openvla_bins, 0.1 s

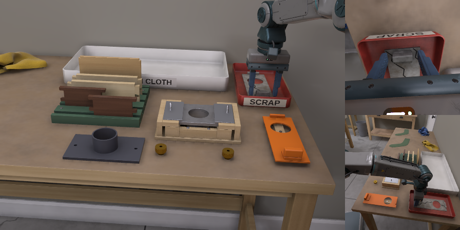R 265 -70 1124, -2 88 48, -100 -4 4, 58. Camera 496, 2 -88 -47

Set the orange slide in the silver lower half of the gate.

129 112 120 128 128 128 135
